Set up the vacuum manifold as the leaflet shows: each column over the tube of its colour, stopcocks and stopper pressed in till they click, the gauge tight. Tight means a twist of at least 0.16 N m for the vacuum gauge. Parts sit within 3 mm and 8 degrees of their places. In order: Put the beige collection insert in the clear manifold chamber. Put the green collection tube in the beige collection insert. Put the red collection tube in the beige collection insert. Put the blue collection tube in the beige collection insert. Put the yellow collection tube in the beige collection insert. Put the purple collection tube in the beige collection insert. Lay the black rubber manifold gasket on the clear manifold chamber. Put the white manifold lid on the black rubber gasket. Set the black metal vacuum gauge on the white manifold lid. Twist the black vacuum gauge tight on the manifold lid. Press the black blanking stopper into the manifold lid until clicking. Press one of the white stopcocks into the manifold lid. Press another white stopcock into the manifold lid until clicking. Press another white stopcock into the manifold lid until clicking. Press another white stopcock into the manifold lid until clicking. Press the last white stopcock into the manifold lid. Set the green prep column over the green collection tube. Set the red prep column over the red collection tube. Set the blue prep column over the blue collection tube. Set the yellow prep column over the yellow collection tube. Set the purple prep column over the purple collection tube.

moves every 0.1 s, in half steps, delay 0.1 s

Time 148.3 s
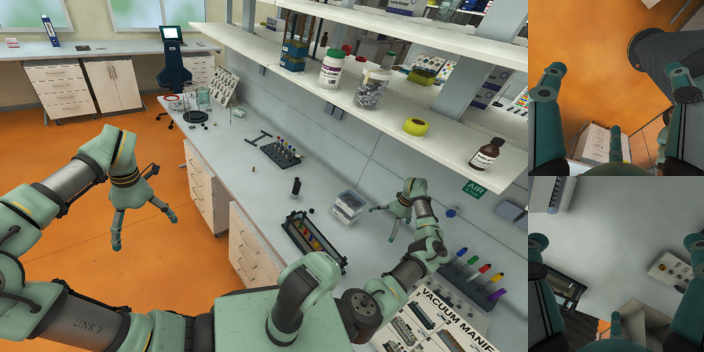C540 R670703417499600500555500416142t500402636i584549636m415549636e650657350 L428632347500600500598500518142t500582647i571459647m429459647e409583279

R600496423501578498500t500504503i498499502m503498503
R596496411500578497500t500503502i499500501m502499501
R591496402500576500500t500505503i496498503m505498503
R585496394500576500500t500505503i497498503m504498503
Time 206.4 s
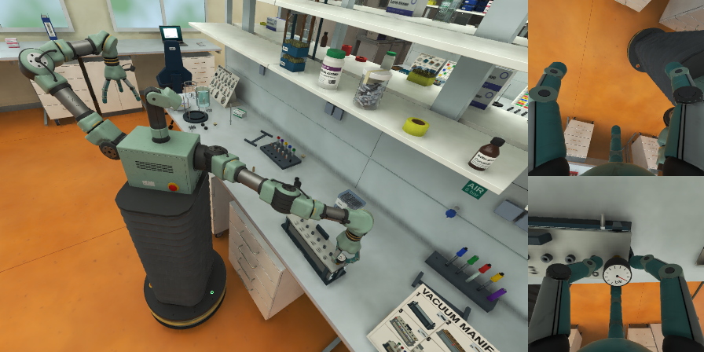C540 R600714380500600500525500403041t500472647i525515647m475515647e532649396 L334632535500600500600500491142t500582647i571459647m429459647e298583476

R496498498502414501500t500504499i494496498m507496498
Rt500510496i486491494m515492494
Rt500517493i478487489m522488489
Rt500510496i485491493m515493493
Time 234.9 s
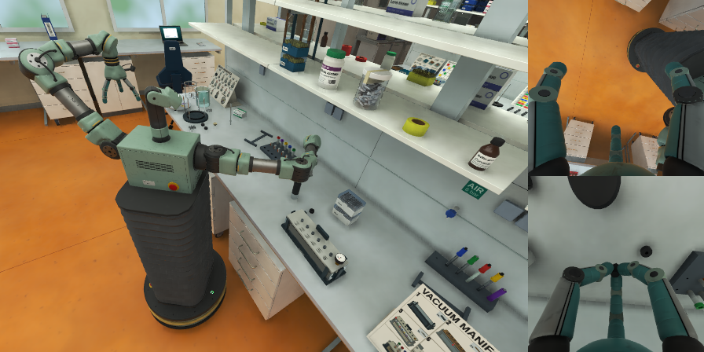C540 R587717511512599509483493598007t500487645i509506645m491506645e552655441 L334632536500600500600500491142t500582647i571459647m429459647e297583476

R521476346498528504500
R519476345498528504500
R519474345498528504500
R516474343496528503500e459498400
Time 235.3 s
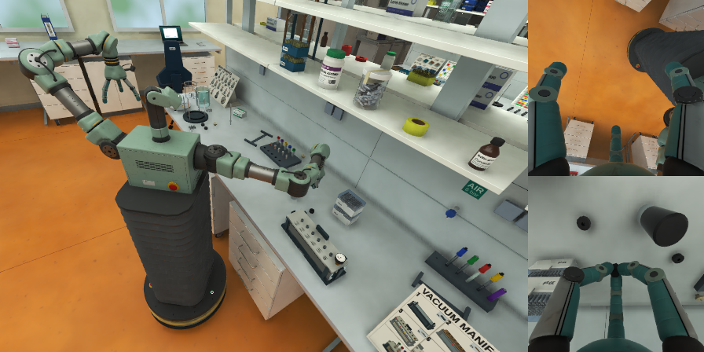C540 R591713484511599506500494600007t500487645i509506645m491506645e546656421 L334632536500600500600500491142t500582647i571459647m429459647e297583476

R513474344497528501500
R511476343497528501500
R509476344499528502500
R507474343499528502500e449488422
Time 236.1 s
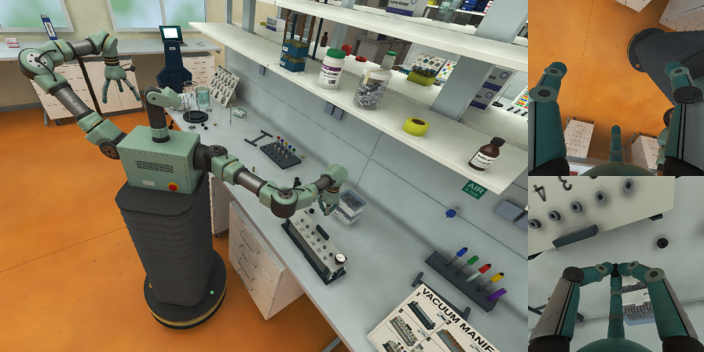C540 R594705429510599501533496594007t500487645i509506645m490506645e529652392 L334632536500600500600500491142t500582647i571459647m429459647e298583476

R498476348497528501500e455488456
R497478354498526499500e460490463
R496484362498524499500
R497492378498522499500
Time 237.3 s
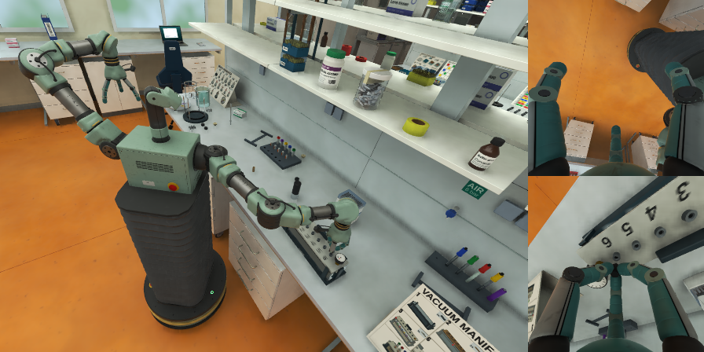C540 R594711389510599497556497583007t500487645i509506645m490506645e519654382 L334632535500600500600500491142t500582647i571459647m429459647e298583476

hold
hold
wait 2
R499498502
R498498504
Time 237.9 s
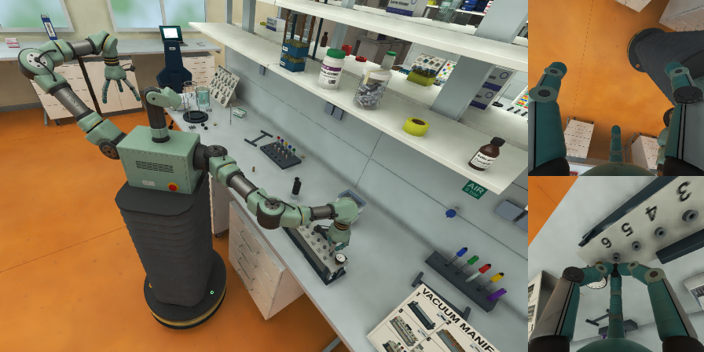C540 R594711389510599497556497583007t500487645i509506645m490506645e519654382 L334632535500600500600500491142t500582647i571459647m429459647e298583476

hold
Rt500523485i476484480m524482479
hold
hold
R498502499501500503500
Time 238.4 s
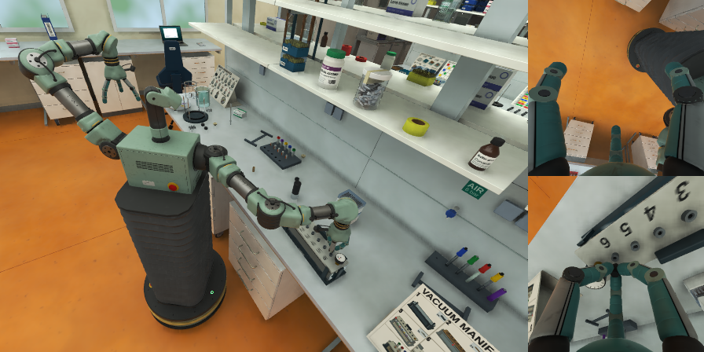C540 R594711389510599497556497583007t500487645i509505645m490506645e519654383 L334632535500600500600500491142t500582647i571459647m429459647e298583476

R499506497
R499512497501502503500
R498516499
R498518499
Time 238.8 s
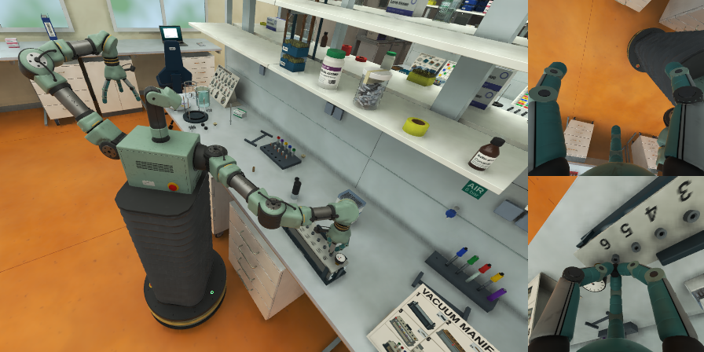C540 R594714389508600497556498583007t500487645i509505645m490506645e520655383 L334632535500600500600500491142t500582647i571459647m429459647e298583476

R498518499
R496514498
R496510500
hold
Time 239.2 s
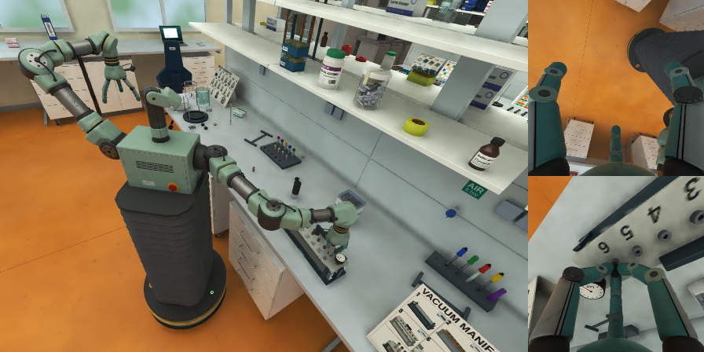C540 R594717389508600497556498583007t500487645i509505645m490506645e520657383 L334632535500600500600500491142t500582647i571459647m429459647e298583476

hold
hold
R498502499
hold
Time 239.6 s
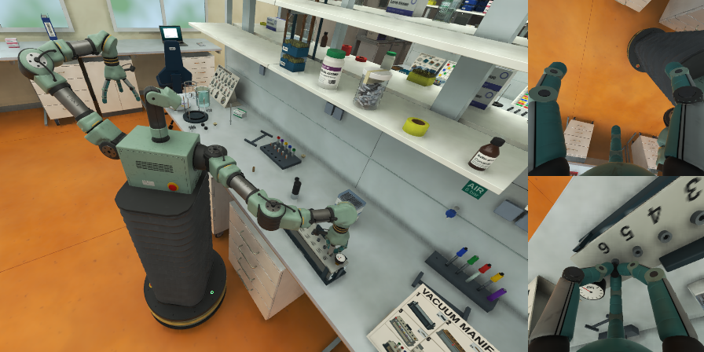C540 R594717389508600497556498583007t500487645i509505644m490505645e520657383 L334632535500600500600500491142t500582647i571459647m429459647e298583476

hold
R498504499
R497506501
R497510501e497516501
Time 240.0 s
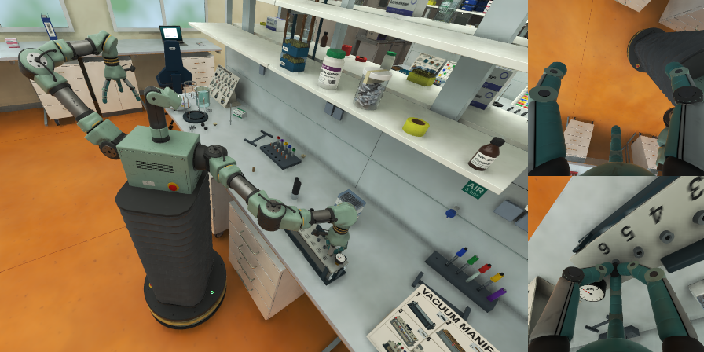C540 R595718389508600497556498583007t500487645i509505645m490505645e520658383 L334632535500600500600500491142t500582647i571459647m429459647e298583476

R496512500
R496518500i477484481m524482480
R496524500
R497524501t500522487i475485480m526485479
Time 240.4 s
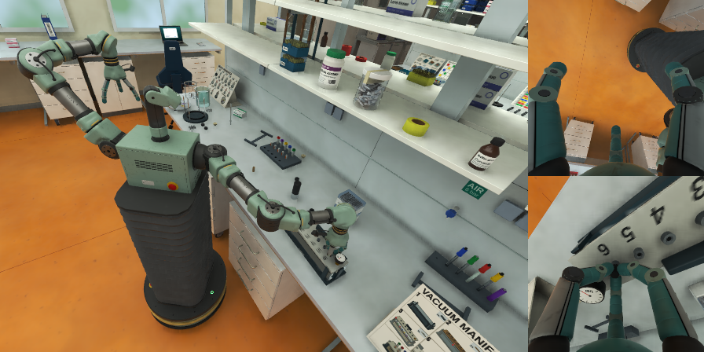C540 R594719389509600496556498583007t500487645i509505644m490506644e520660383 L333632536500600500600500491142t500582647i571459647m429459647e297582476

R498520499501500503500
R498506499
R498492499t500516491i481488486m521487486
R498488499t500506497i493495496m508495496
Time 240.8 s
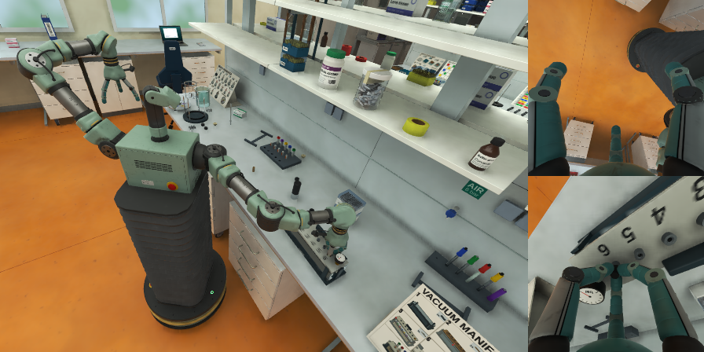C540 R594719389508600496556498583007t500487645i508506644m490507644e520659384 L334632536500600500600500491142t500582647i571459647m429459647e297583476

R497488501t500499500i500500499m499500500
Rt500499500i500500499
hold
Rt500501499
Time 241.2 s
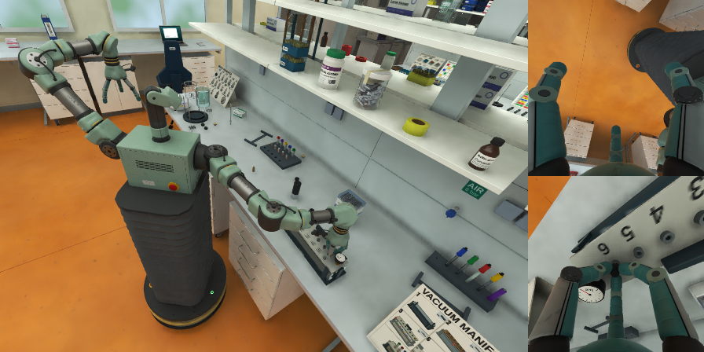C540 R594718389508600497556498583012t500485646i510507644m488508645e520658383 L334632535500600500600500491142t500582647i571459647m429459647e297583476

hold
hold
hold
R498494499m502499498
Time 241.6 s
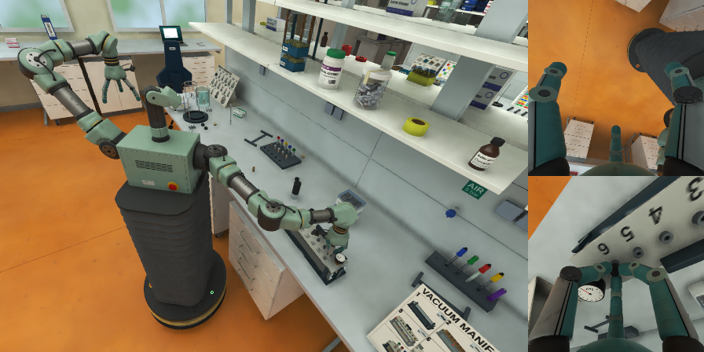C540 R594718389508600497556498583012t500485645i510507644m488508645e520658383 L334632535500600500600500491142t500582647i571459647m429459647e297582476

R496480498m503499498
R496464498t500502499
R497448501
R498442508t500499500i503501501m498500501
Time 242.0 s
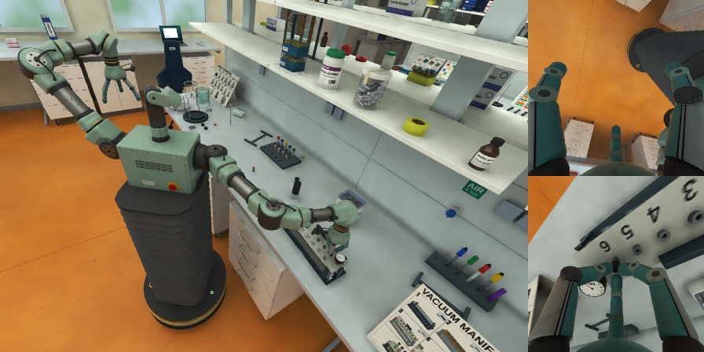C540 R594713389508600497556498583009t500487644i509506644m490507643e520655383 L334632535500600500600500491142t500582647i571459647m429459647e297582476

R497452534500496500500t500497502i504502502m496501503
R496470563501492498500t500496502i505502502m495502503
R495486598501488498500e511504510
R495494620503484499500t500498501i503501501e521514517
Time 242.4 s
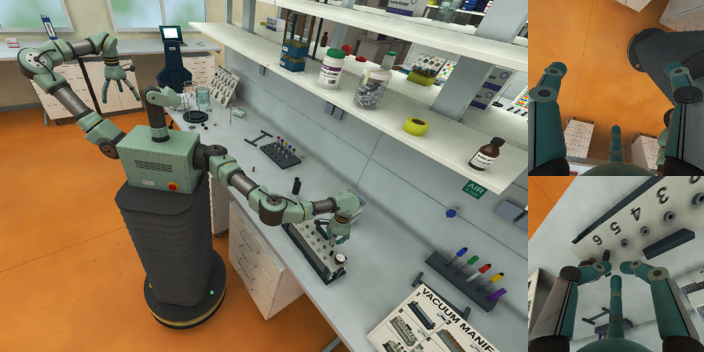C540 R594707398509600497553498585017t500483646i514508646m486508646e521651384 L334632535500600500600500491142t500582647i571459647m429459647e297582476

R494500637503482499500 Le503502499
R495502644503482499500m499501500
R492508649503482499500
R493506652504482497500
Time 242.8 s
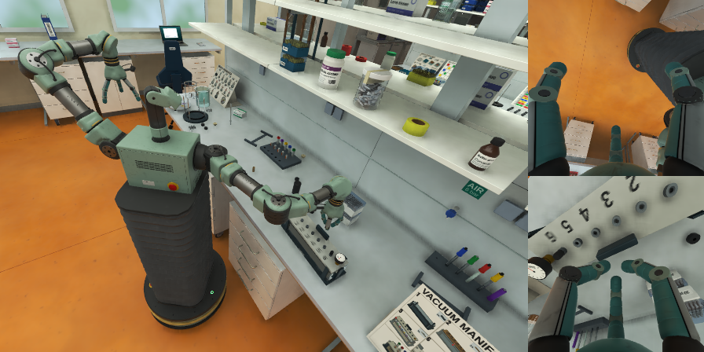C540 R593708423509600499543496590020t500482647i515509646m485509646e527655390 L334632536500600500600500491142t500582647i571459647m429459647e298583476

R492504654504480497500
R494506655504480497500t500499500i501501500m499500500
R494506655504480497500e555514575
R492508654502482496500e557514585
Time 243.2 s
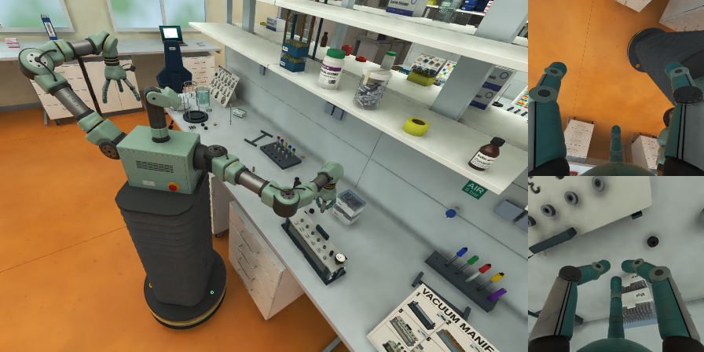C540 R593709451511599502532494594021t500481647i516509646m484509646e536656401 L334632536500600500600500491142t500582647i571459647m429459647e298583476

R492506654502482496500e554510591
R491506656502482496500e550504598
R492506654504480497500e550504608
R492506654504480497500
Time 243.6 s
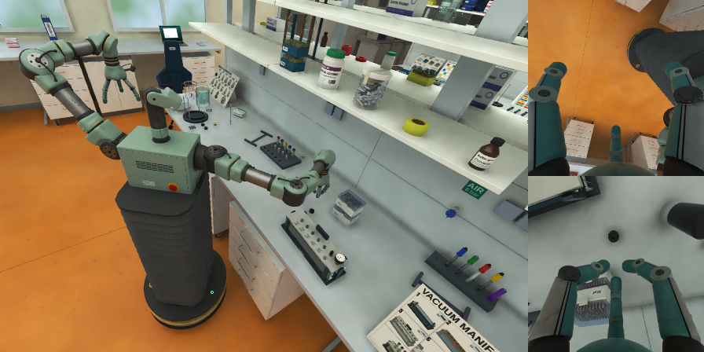C540 R592711479512599504521493597022t500481647i516510646m484509646e545657418 L334632536500600500600500491142t500582647i571459647m429459647e298583476

R492506654504480497500
R492506654502482496500
R492506654503480495500
R494506655503480495500t500499500i501500500m499501500
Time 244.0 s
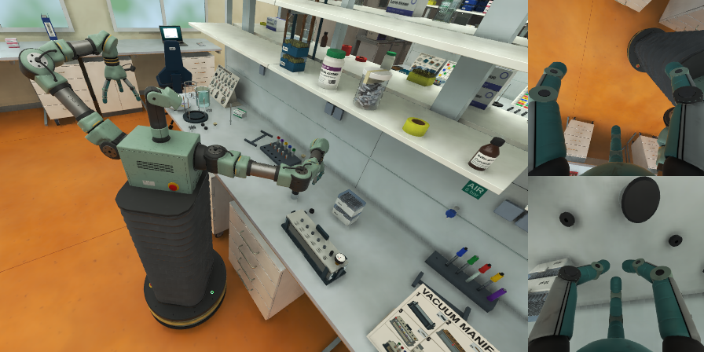C540 R591713507513599506510492599022t500481647i516510646m484509646e551656440 L334632536500600500600500491142t500582647i571459647m429459647e298583476

R494506655503480495500
R493506652502482496500
R493506643502482496500e488494641
R493504630503484495500e481492631 Le500498504
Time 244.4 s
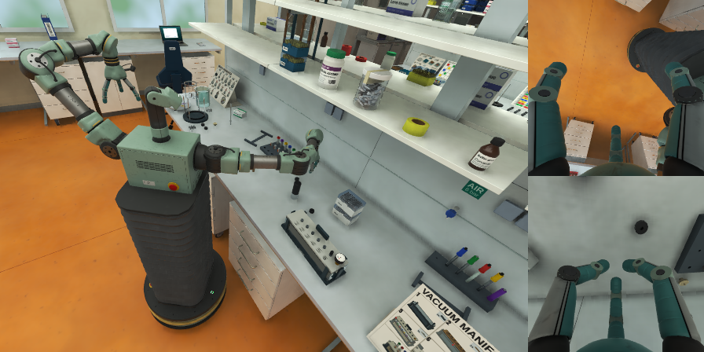C540 R590715534514599509498491600024t500480647i517510646m483510646e552655465 L334632536500600500600500491142t500582647i571459647m429459647e298583476

R494502599503488495500
R495498566502492496500
R496496531
hold
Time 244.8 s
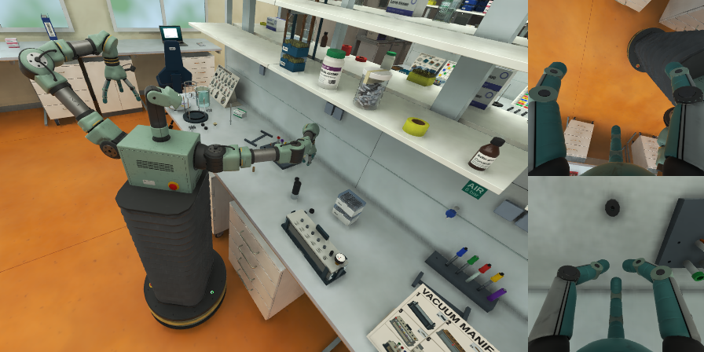C540 R590715549515598510492491599024t500480647i517510646m483510646e549654479 L334632536500600500600500491142t500582647i571459647m429459647e297583476

R498496499
hold
hold
hold
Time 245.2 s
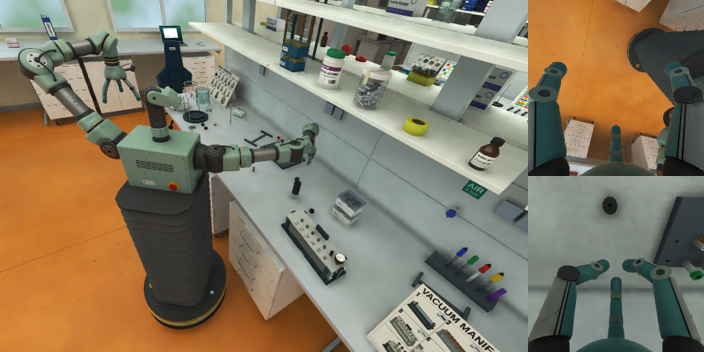C540 R590715549516598510492491599024t500480647i517510646m483510646e549654479 L334632535500600500600500491142t500582647i571459647m429459647e297583476

hold
hold
hold
hold
B503502500
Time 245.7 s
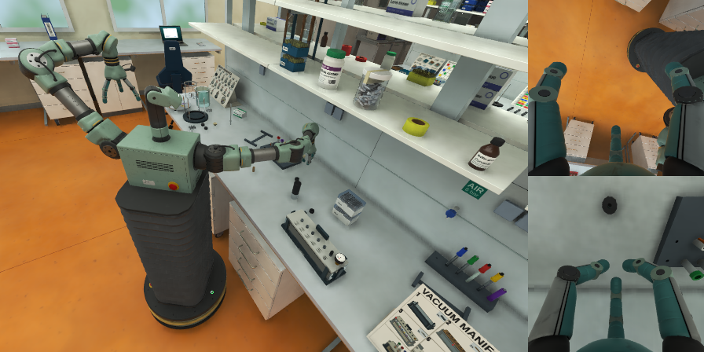C540 R590715549516598510492491599024t500480647i517510646m483510646e549654479 L334632536500600500600500491142t500582647i571459647m429459647e297583476

B511509500
R496496500 B522518500
B533527501
B542534502
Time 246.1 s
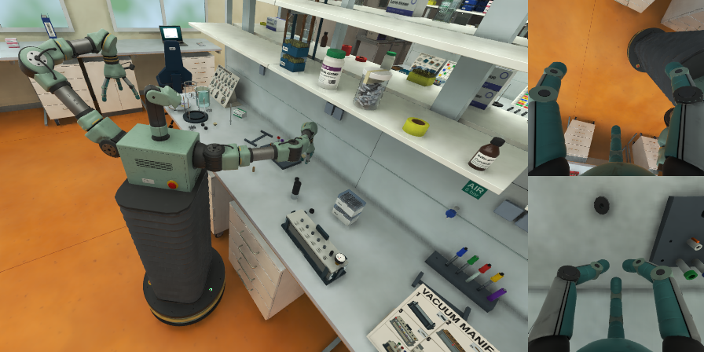C540 R585715556515598511492490599024t500480647i517510646m483510646e543654488 L329631542499600500600501491142t500582647i571459647m429459647e291583485

B547538502
B548538501
B545536501
R506498487 B539532501
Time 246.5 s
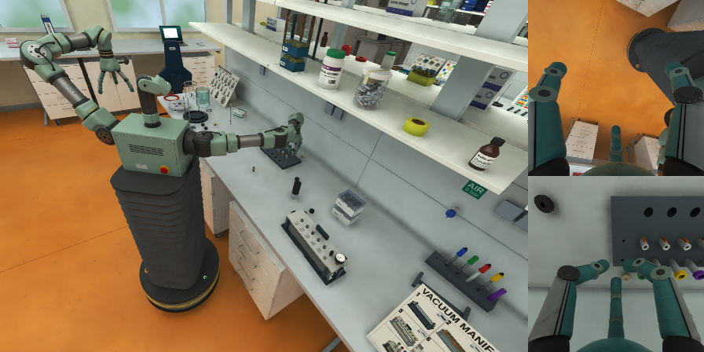C540 R568715581516598510491491599024t500480647i517510646m483510646e529654510 L313633567500600499600500492142t500582647i571459647m429459647e278583505

B530525501
B519516500
hold
hold
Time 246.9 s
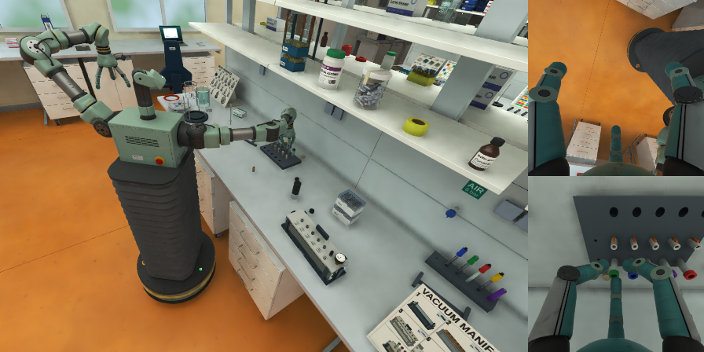C540 R562715590516598510491491599024t500480647i517510646m483510646e522654518 L306632575500600499600500491142t500582647i571459647m429459647e270583513

hold
hold
hold
hold
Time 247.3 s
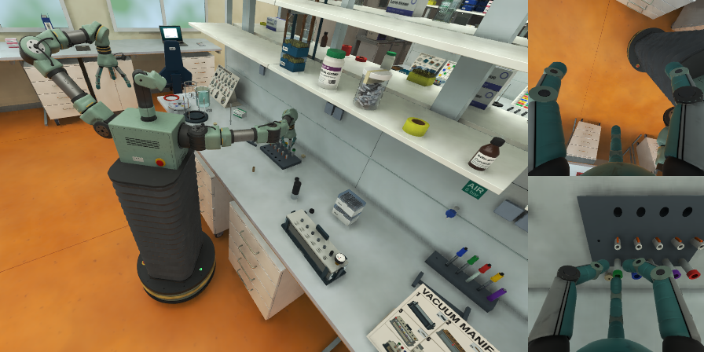C540 R564715588515598511491490599024t500480647i517510646m483510646e522654519 L308631573499600500600501491142t500582647i571459647m429459647e271583514

hold
hold
hold
hold
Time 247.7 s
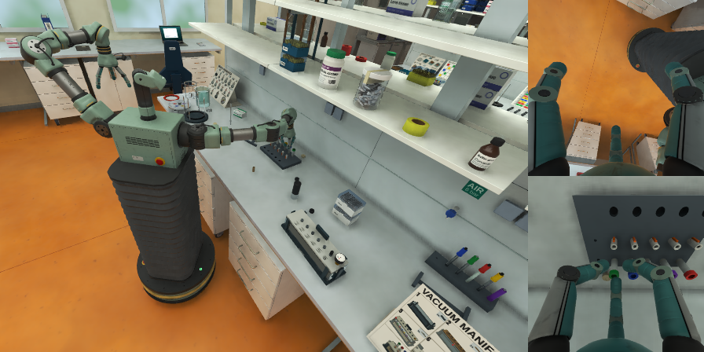C540 R563715589516598510491491599024t500480647i517510646m483510646e522654519 L307632574500600500600500492142t500582647i571459647m429459647e271583514

hold
hold
R496514500
R496534498
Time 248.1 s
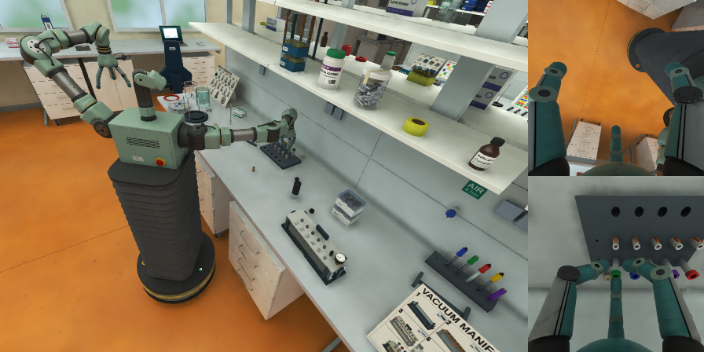C540 R563716589516598511491491599024t500480647i517510646m483510646e522654519 L307632574500600500600500491142t500582647i571459647m429459647e271583514

R498566495
R500586496t500501500
R500580496t500504498i496498498m504497498
R499560497t500501500i499500500m501499500
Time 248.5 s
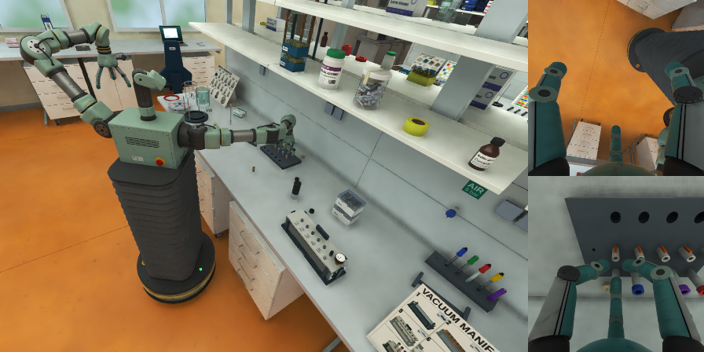C540 R563729588516598510491491599022t500481646i517509646m483510646e522659520 L307632574500600500600500491142t500582647i571459647m429459647e271583514

R496534498t500503499i496498499m504498499
R496518498t500506498i493496497m507496497
R496506498t500499501i501500501m499500501
Rm497502502
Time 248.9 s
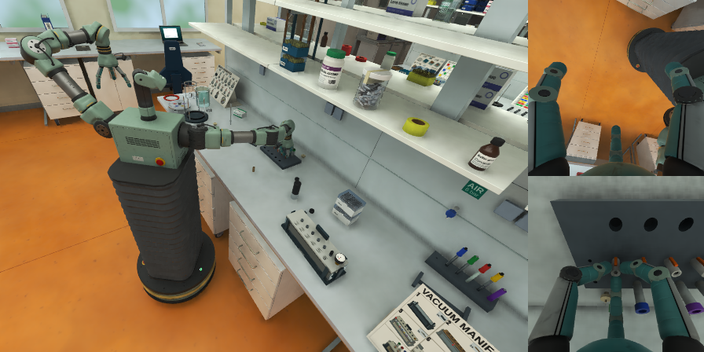C540 R563735589516598511491491599012t500485645i512507644m488507645e521661521 L307632574500600500600500491142t500582647i571459647m429459647e271583514

R497498496i505503502m495503502
Rt500504500i498499501m502499501
Rt500506500i496498500m504498500
Rt500506500m505497500
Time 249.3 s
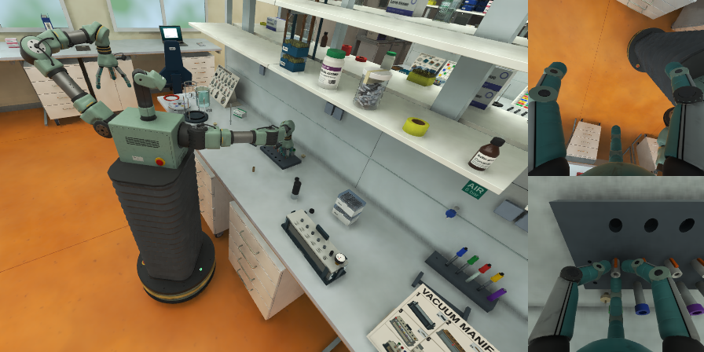C540 R563735589516598511491491599015t500486647i514508647m486508647e521661521 L307632574500600500600500491142t500582647i571459647m429459647e271583514

Rt500504500i495497500m505497500
Rt500503498i496498498m504497498
Rt500506496i492495495m508495495
Rt500508495i490494493m511494493 L497498496
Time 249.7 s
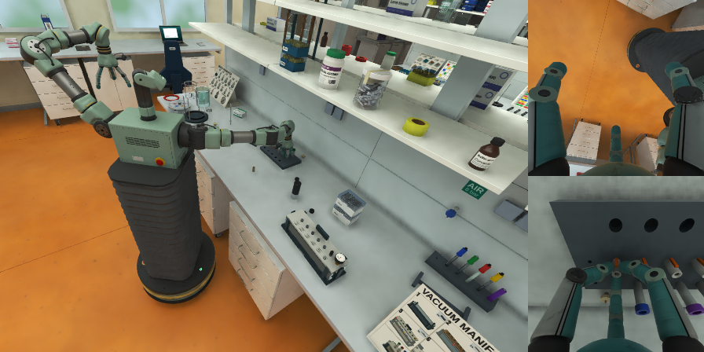C540 R563735588516598511491491599010t500488646i512506646m489506647e521661521 L307632574500600500600500491142t500582647i571459647m429459647e271583514

hold
hold
R496480498t500510495i487493493m512493493
R497462496t500516491i479488486m520489486
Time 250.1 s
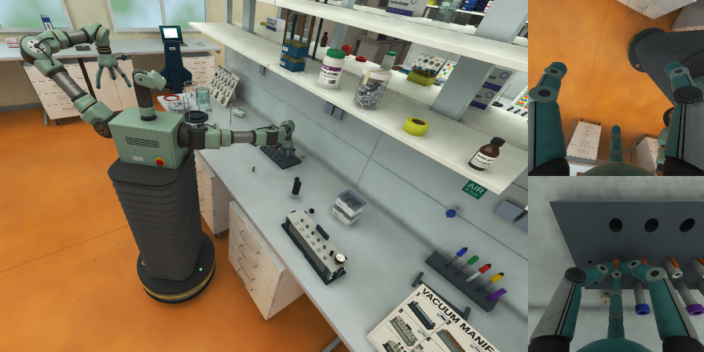C540 R563735588516598511491491599008t500488646i512506646m490506646e521661521 L307632574500600500600500491142t500582647i571459647m429459647e271583514

R497436492t500520488i474486481m525486481
R494422479
R489422450i474485480
R486434415500502500500
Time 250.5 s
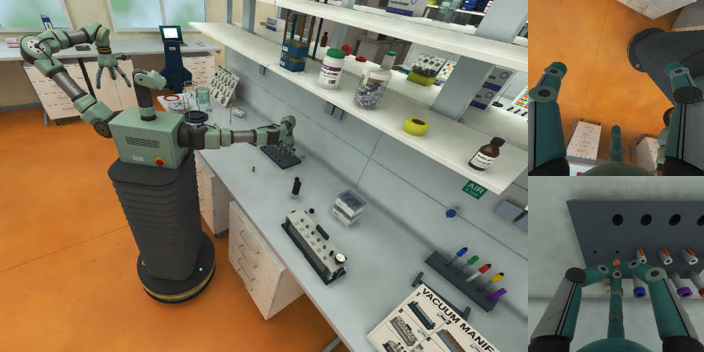C540 R563723585516598511491491599007t500490645i511506646m491505645e523657515 L307632574500600500600500491142t500582647i571459647m429459647e271583514

R482452382499502502500
R480464363t500522486i471484477m526486480
R479472352498502504500
R480478345
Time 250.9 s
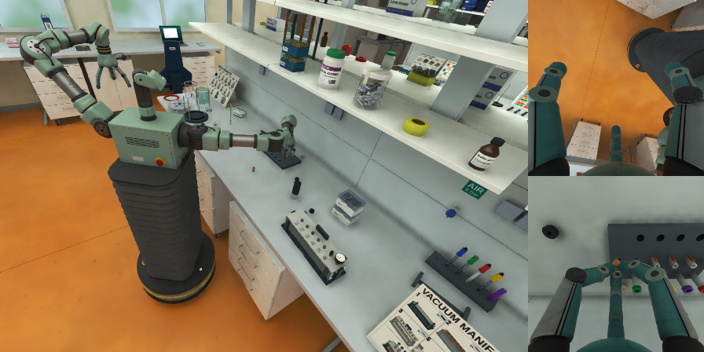C540 R560716563515598510492491599006t500490645i511506646m491505645e526655491 L307632574500600500600500491142t500582647i571459647m429459647e271583514

R481480344498504504500e483508358 Le502500505
R484482343e473510360
R487482344498502504500e465508367
R491482342498502504500e457502374
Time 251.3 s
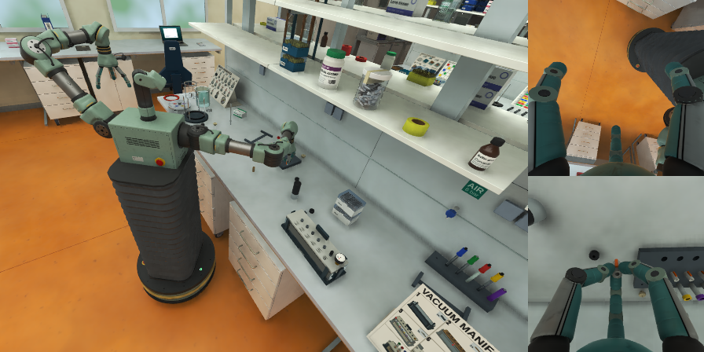C540 R557713536514599510494491599006t500490645i511506646m491505645e522656465 L307632574500600500600500491142t500582647i571459647m429459647e271583514

R494482341e450496380
R497480343498502504500e443496385
R502480343496502503500
R506480343496504503500
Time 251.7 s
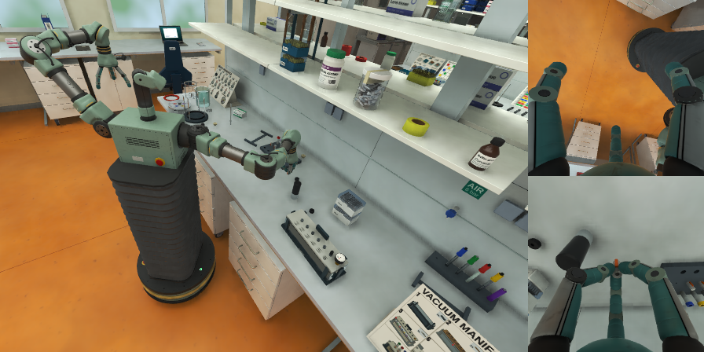C540 R557710508512599509495492600006t500490645i511506646m491505645e512656444 L307632574500600500600500491142t500582647i571459647m429459647e271583514

R509482342
R512480343498504504500i471483476m526487480e434484421
R515480342
R519480344498502504500
